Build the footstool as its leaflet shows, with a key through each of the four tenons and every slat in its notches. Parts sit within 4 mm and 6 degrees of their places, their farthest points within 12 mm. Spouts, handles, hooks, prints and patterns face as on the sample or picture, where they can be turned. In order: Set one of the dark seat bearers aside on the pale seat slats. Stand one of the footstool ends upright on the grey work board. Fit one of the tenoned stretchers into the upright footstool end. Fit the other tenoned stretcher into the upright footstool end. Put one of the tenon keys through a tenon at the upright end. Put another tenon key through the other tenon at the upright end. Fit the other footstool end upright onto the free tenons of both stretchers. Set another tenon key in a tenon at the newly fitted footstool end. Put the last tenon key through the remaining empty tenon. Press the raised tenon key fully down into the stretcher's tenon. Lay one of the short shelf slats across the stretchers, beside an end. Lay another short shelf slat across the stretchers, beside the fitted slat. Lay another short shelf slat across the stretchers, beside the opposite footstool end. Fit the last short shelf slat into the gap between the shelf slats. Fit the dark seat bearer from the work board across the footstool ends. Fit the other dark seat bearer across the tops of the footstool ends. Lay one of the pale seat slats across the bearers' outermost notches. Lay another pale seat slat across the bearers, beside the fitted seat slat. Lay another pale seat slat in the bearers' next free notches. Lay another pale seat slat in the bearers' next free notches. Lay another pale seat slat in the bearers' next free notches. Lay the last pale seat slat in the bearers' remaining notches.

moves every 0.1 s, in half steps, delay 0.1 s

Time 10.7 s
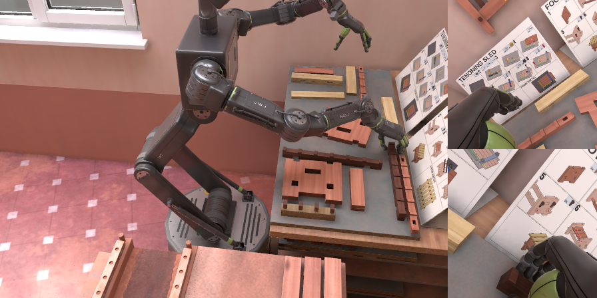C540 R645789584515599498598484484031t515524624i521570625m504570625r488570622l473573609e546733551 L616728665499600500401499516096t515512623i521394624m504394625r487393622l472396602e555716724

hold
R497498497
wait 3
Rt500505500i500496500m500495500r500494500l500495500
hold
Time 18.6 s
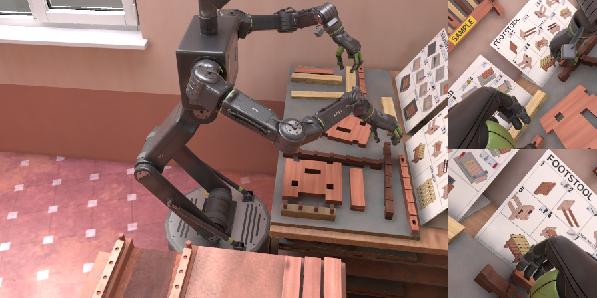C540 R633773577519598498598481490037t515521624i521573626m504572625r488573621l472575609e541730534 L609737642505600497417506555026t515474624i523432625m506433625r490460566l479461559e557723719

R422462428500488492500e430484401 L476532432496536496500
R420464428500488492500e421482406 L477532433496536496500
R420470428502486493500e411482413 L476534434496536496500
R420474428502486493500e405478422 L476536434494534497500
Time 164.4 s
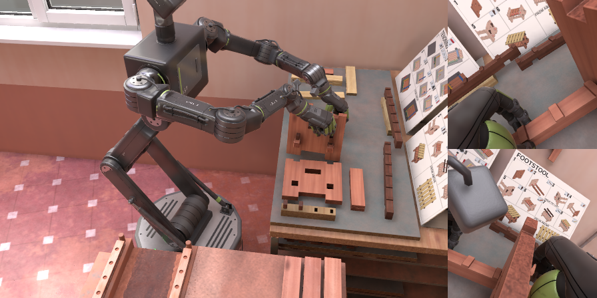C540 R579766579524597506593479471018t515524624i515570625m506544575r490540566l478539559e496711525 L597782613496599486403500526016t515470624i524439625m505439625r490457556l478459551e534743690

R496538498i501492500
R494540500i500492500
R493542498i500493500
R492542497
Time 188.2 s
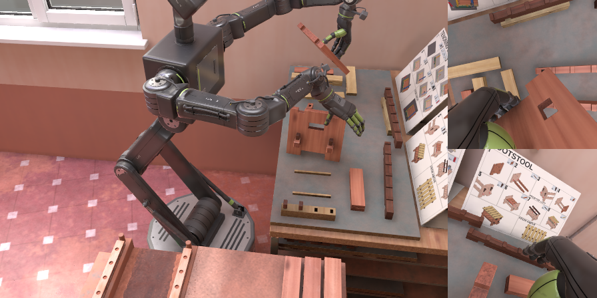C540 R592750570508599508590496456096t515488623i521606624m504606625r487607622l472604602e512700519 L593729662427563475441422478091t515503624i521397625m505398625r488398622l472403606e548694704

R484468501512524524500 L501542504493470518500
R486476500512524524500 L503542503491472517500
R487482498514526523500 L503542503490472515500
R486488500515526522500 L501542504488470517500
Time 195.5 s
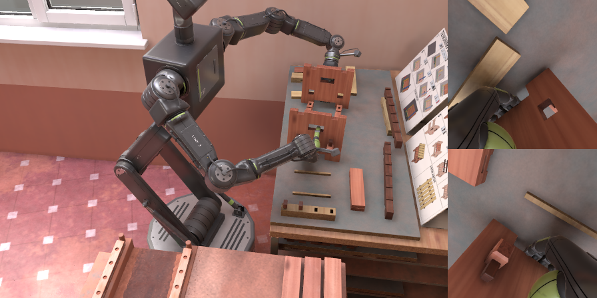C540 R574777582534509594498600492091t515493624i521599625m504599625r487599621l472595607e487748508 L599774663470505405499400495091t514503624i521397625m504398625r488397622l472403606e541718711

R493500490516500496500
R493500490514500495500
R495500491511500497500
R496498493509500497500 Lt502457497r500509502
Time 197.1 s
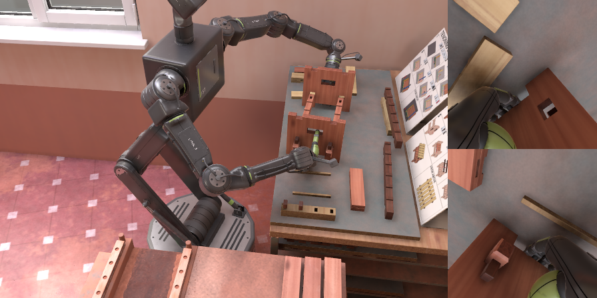C540 R573778579534496594502600504091t515493624i521599625m504599625r487599621l472595607e483752508 L600776660469499405499400501091t515503624i521397625m504398625r487398622l472403606e543720708

hold
hold
L496494496500500497500
L496494493
R497498497504500499500 L495494491502502496500
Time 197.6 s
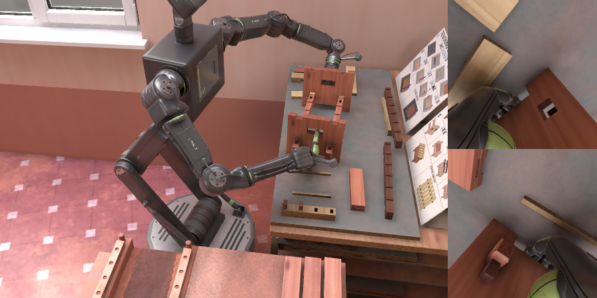C540 R573778579534496594502600504091t515493624i521599625m504599625r487599621l472595607e483752508 L599776660469500405498400501091t515503624i521397625m504398625r487398622l472403606e543720709

L495494491502502496500
L493494490
Rt500545499 L495494489
L495496489
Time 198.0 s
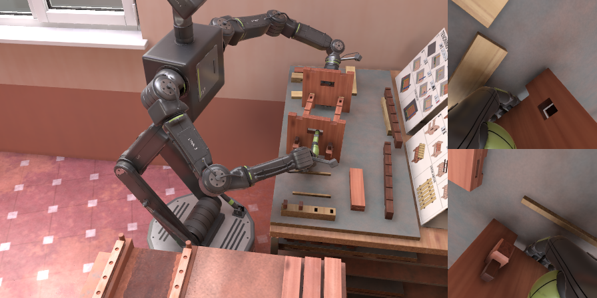C540 R573778579534495594502600504091t515493624i521599625m504599625r487600621l472595607e483752508 L599776658468501405496400500091t515503624i521397625m504398625r487398622l472403606e542720709

L495496489
L493494490t501458497i500530503r500508501
L493494487
L495494489
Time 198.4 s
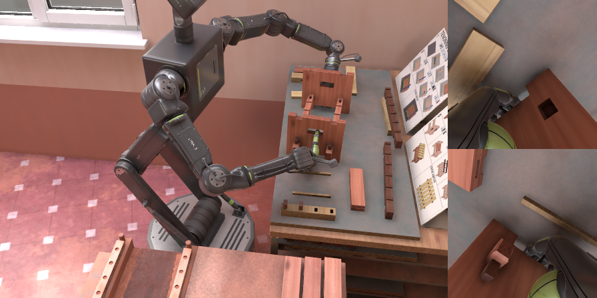C540 R573778579534495594502600504091t515493624i521599625m504599625r487599621l472595607e483752508 L598776657468501405496400500091t515503624i521398625m504398625r487398622l472403606e542719710

L496494490
hold
L496496496
hold
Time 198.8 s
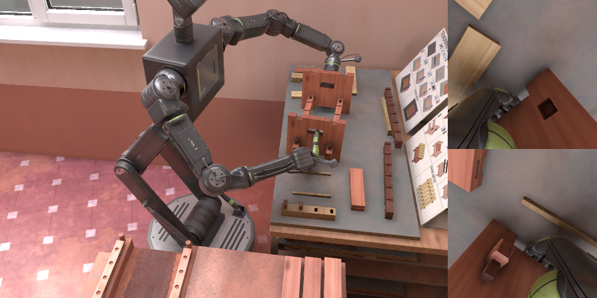C540 R573778579534495594502600504091t515493624i521599625m504599625r487600621l472595607e483752508 L598776655468501405496400500091t515503624i521398625m504398625r487398622l472403606e542719710

hold
L496494493
L495494489
L492494483
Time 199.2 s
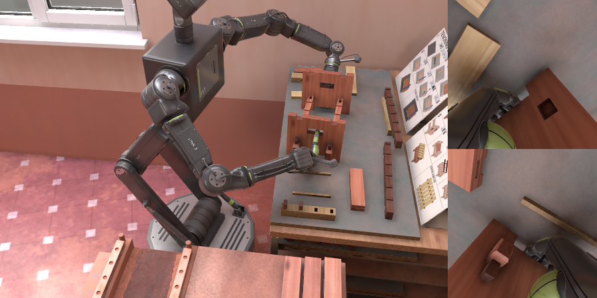C540 R573778579534495594502600504091t515493624i521599625m504599625r487599621l472595607e483752508 L598776655468501405496400500091t515503624i521398625m504398625r487398622l472403606e542719710

L489496477
L489496474500500503500t500457497
L488494473
Rt499544499m501484499r501490501l500499501 L488494470500500500500
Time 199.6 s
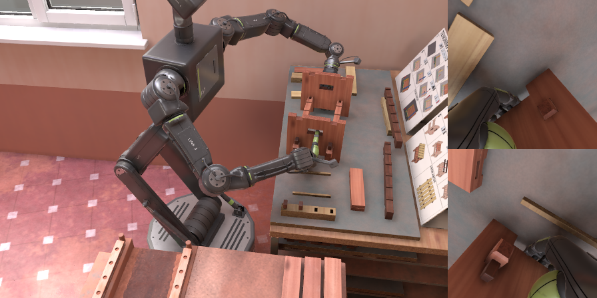C540 R573778578534495594502600504091t515493624i521599625m504599625r487599621l472595607e482752508 L597776652469501405498400500091t515503624i521398625m504398625r487398622l472403606e541719710

L487494466500500500500e504492499
R497498508 L487492466500500500500
L488488464t502453496i499527503m500514500r501506501
L488488464500502500500
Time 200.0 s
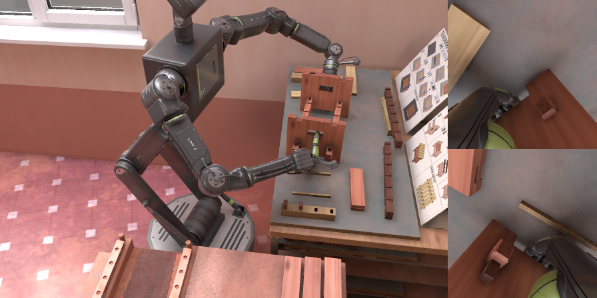C540 R573778577535496594501600504091t515493624i521599625m504599626r488599621l472595607e482751507 L596776649470503405497400498091t515503624i521398625m504398625r487398622l472403606e541718711

R500498517 L487488463
R501498521t502549498i500475501m500487499r500493501l500498501 L484490463499502501500
R502496526504500499500 L485490461
R504496527 L487492463
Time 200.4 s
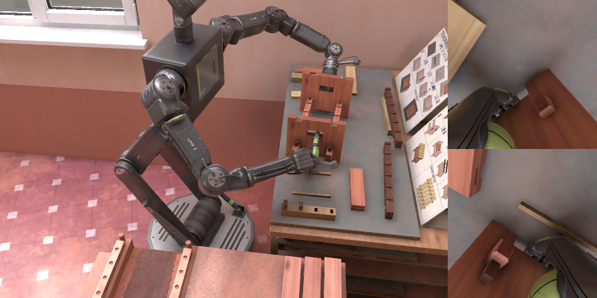C540 R573778577535496594501600503091t515493624i521598625m503598626r488599621l472597606e482751507 L595775647470505405497400496091t515502624i521396624m504397625r487397621l472402606e541717712

R502496528 L485492461496504501500
R504496530 L485492461
R502496531504498499500
Rm501487500l500497501 L488492464
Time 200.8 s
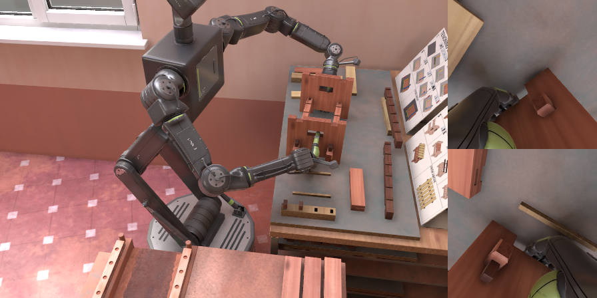C540 R573778577535497593501600503091t515492624i521598625m503598625r488599621l473598606e482751507 L595775647470505405497400495090t515502624i520396624m504397625r488396621l472402606e541717712

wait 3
Rl499496502
hold
L488492467496498501500
Rl499497501 L487492469497496500500
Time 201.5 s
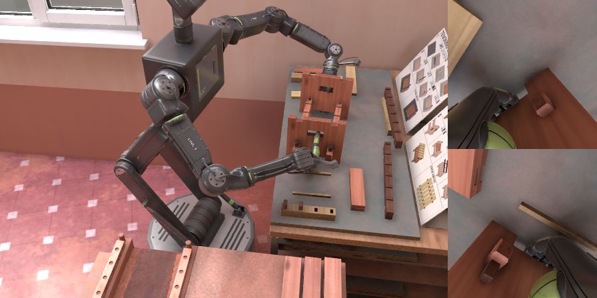C540 R573778577535497594500600503091t515492624i521598625m503598625r488599621l473598606e483751508 L595775646470506405497400495091t514502624i520395624m504396625r488396621l472402605e541717711

L485494467499494499500
L484494466499494499500
Ri499475502l499496502 L485494470497494500500
L489496486
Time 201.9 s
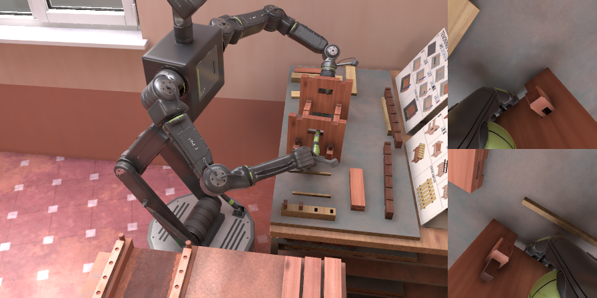C540 R573778579535497594501600503091t515493624i521599625m503599626r488599621l473596606e483751508 L594775643474507404496400494091t515502625i520396624m504397625r488397621l472402606e539716713

L489496486
R498498513504500499500l500497501 L488494481500498500500
L486494480
L485494478
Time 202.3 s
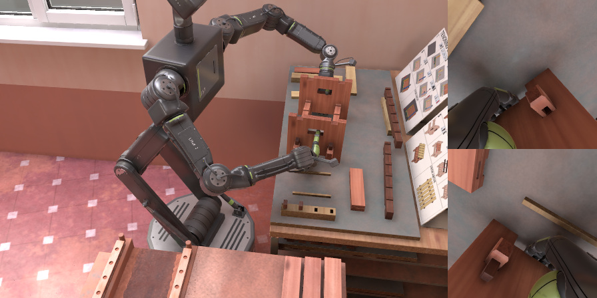C540 R573778579535497594501600503091t515493624i521599625m503599626r487599621l473597606e483751508 L593775643477507403496400494091t515502624i521396624m504397625r488397621l472402606e538715715

L485496476499500501500
L485496473
Rr500494501l499496502 L484496471499500501500
R500498514503500500500 L485494470
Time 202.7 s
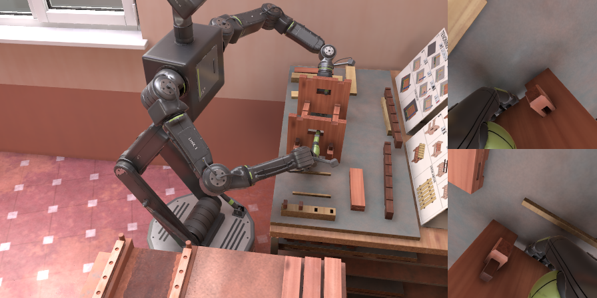C540 R573778578535497594501600503091t515493624i521599625m503599626r487599621l473597606e483751508 L592776643478507403497400494091t515502625i521396624m504397625r488397621l472402606e537715715

R500498514 L484494469497500500500
R500498514503502500500l499497501 L484494469497498500500
L485494470
R500498517501500501500 L486494471
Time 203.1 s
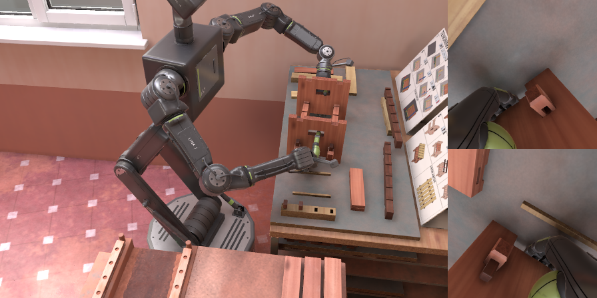C540 R574778577536498593501600502091t515493624i521599625m503599626r487599622l473597606e483751508 L591776642480507402497400494091t515502625i521395624m504397625r488396621l472402606e536714716

R500498520 L489494471
hold
hold
L489492474
hold
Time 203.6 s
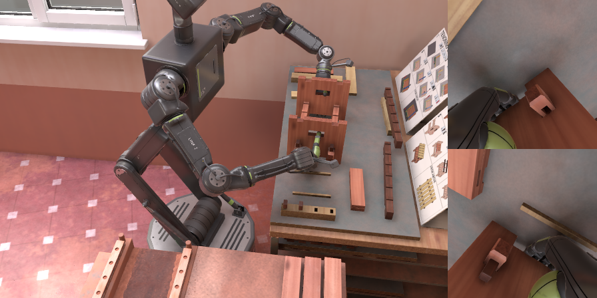C540 R574778577536498593501600502091t515492624i521598625m503598626r487599622l473597606e483751508 L591776641480507402497400494091t515502625i521395624m504397625r488396621l472402606e536715716

R498498521 L491494476
L491496479
R500498517 L492498483
R498498513501500501500 L493500484
R498500510 L495502489499500501500
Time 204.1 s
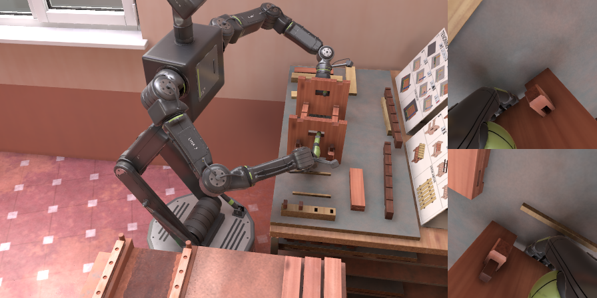C540 R574778577536498593501600502091t515492624i521598625m503599626r487599622l473597606e483751508 L591776641479506402497400495091t515502625i521395624m504397625r488397621l472402606e536715716

R498500507500502500500 L495502491
R497500506l499496502 L494502494
R498500504 L496502496
L496502496500500500500
